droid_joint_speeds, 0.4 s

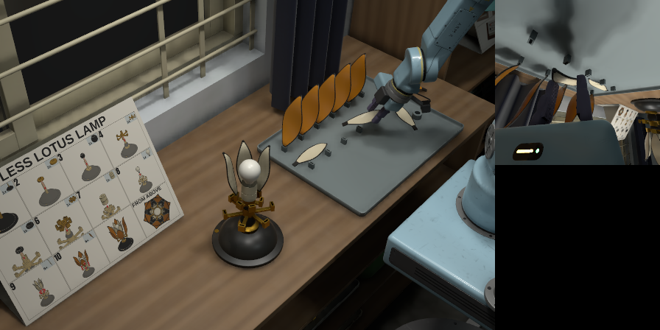R joints 55 54 29 125 6 -7 -99, 468 -179 77, 37 19 -91, -80 57 -20, 30. Torso joints 533. Base. Camera -202 1042 1139, 50 -55 -67, -73 -69 2

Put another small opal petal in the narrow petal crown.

[-0.86, -0.31, -0.56, 0.20, 0.53, -0.32, -0.09, 0.99, -0.001, 0.000, 0.000, 0.000]
